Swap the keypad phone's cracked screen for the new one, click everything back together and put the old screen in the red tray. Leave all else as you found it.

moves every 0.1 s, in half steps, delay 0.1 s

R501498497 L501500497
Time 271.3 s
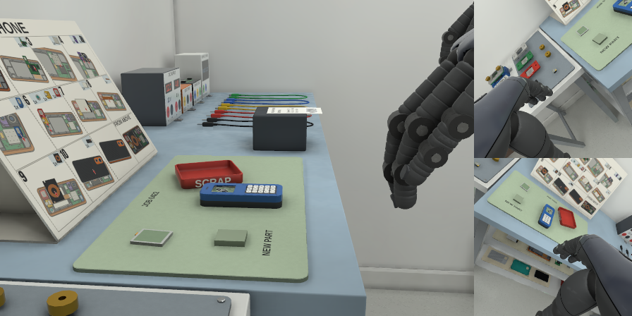C516 R580515394500600500404500526096t515488623i521606624m504606625r487607622l472604602e652524386 L540526319500600500597500474096t515512623i521394624m504394625r487393622l472396602e604527270

B502498500
R502500499 B508491501
B516482503
L498500507 B524474504
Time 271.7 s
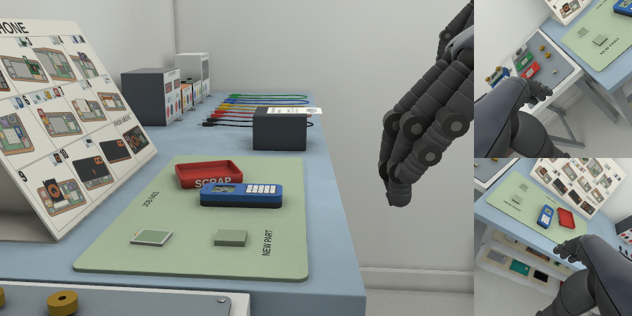C516 R579514395500600500403500526096t515488623i521606624m504606625r487607622l472604602e651524388 L539526321500600500597500474096t515512623i521394624m504394625r487393622l472396602e603527272

B530467505
B536461506
B540456507
B543454507
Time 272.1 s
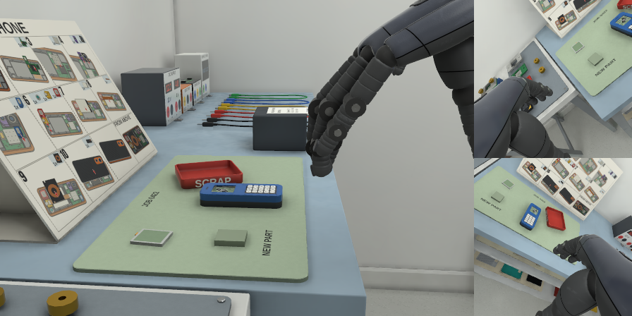C516 R567515414500600500403500525096t515488623i521606624m504606625r487607622l472604602e641524405 L529526338500600500597500476096t515512623i521394624m504394625r487393622l472396602e595527288

B543453507
B543453507
R503498497 B541455506
B538459506
